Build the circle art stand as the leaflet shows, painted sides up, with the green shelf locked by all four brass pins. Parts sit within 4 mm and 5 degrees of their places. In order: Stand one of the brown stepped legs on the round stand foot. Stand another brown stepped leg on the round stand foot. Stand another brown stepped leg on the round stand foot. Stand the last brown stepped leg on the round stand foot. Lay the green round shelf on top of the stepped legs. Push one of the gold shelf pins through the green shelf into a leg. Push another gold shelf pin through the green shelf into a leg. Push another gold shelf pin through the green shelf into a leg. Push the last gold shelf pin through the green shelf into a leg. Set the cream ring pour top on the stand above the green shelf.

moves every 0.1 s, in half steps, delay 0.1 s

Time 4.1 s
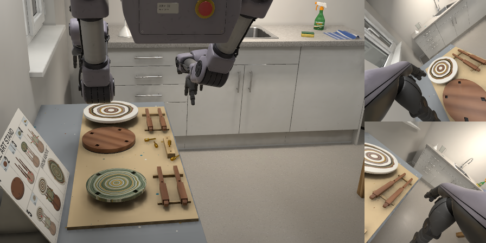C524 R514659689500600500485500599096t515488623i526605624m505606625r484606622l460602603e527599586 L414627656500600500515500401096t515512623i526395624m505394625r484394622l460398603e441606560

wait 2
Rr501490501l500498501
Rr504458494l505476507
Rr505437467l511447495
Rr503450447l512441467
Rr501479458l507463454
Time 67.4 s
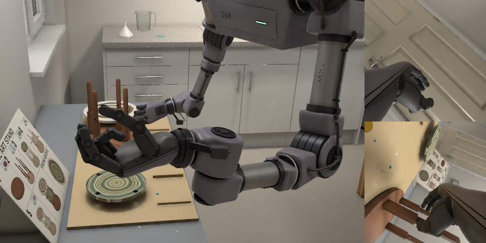C524 R458667650411526537462501407030t515524624i522569626m505570626r489540566l473537559e535579636 L471564396434426486566435537026t515474624i522433625m505433625r489460566l473463560e576607462

R507480431518468510500 L496554518497512483500
R503488429520466511500 L496554518496512482500
R500494435518466510500 L497554520496512482500
R500498435518466510500 L497552517496514482500
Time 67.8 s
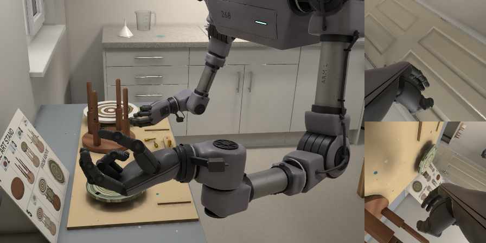C524 R460663635403516520482512402030t515524624i522569626m505570626r489540566l473537559e540575638 L470576400425434493560427533026t515474624i522433625m505433625r489460566l473463560e581607462

R498500435520466511500 L497554517499514482500
R495502435520466511500 L497554520499512482500
R492502435518466510500 L498554521497512480500
R493504436517468511500 L498552518496512482500
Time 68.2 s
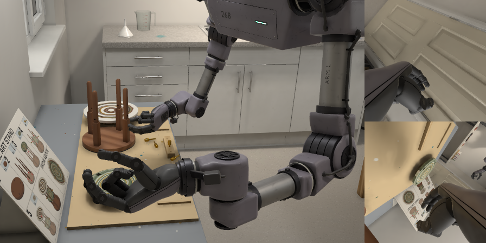C524 R459663621400507498504526403030t515524624i522569626m505570626r489540566l473537559e540577636 L469588404417445501553421529026t515474624i522433625m505433625r489460566l473463560e584607461

R493504436518466513500 L498552518496512482500
R495506438517466511500 L498552518496512482500
R495506438518466513500 L500552520497514480500
R493506436517468511500 L501550518499514482500
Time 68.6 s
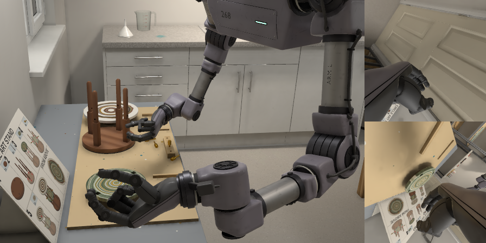C524 R458663607403500475523539411030t515524624i522569626m505570626r489540566l473537559e538580635 L468599409411456510545415527026t515474624i522433625m505433625r489460566l473463560e585607461

R492506435518466513500 L501552518497512480500
R490506436517466514500 L498552521496512482500
R493508436517466514500 L500552520496512482500
R493508439517468511500 L501550518499512482500
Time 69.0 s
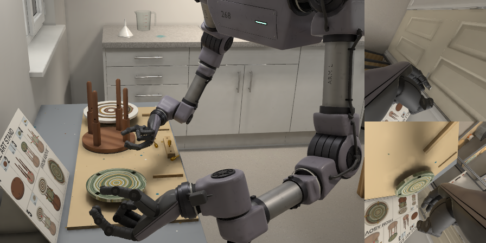C524 R457665591413495451539554426030t515524624i522569626m505570626r489540566l473537559e533584632 L468612414407470520535410525026t515474624i522433625m505433625r489460566l473463560e586606460

R495504458513478507500 L503534514499510487500
L500514506500504494500
R501500499500498500500
hold
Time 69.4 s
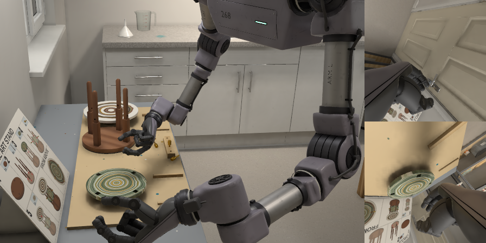C524 R456665585419495442544560433030t515524624i522569626m505570626r489540566l473537559e531585632 L469617416406476524530408524026t515474624i522433625m505433625r489460566l473463560e586606460

hold
hold
hold
L499500501
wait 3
R496504473507486507500 L501520507499506493500
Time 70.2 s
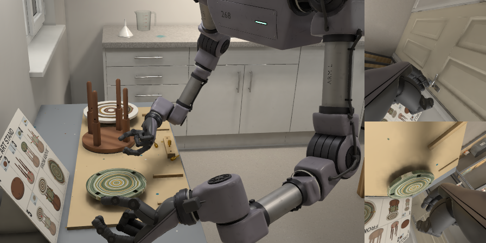C524 R456665585419495442544559433030t515524624i522569626m505570626r489540566l473537559e531585632 L468616416406476524530408524026t515474624i522433625m505433625r489460566l473463560e586606460

R493506448514474511500 L501540516497510486500
R490506433517468514500 L501550518496512482500
R493506436517468514500 L503552520497512480500
R492506438517468517500 L504550521497512480500
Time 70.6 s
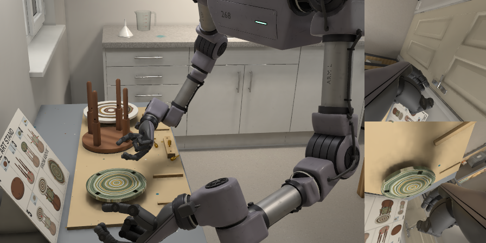C524 R455666574430495429549569447030t515524624i522569626m505570626r489540566l473537559e527588629 L469625419406485530523406525026t515474624i522433625m505433625r489460566l473463560e584606460

R492506438518466516500 L503550520497512480500
R493506436518466516500 L503550520497512480500
R493504436517468514500 L504550518497512480500
R493504436515468516500 L506548520499512482500
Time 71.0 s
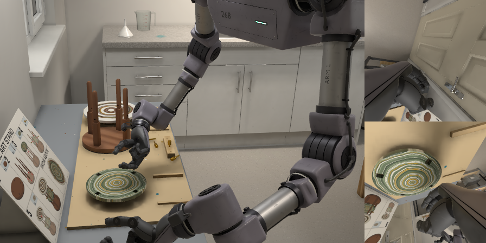C524 R455668562447497415551579466030t515524624i522569626m505570626r489540566l473537559e522591627 L469634423407497537513404525026t515474624i522433625m505433625r489460566l473463560e583606460

R495504438517468517500 L504548521499512482500
R492504438517468517500 L504548521497512480500
R492504438517470517500 L504548518497512480500
R492504438518470518500 L506548520497512480500
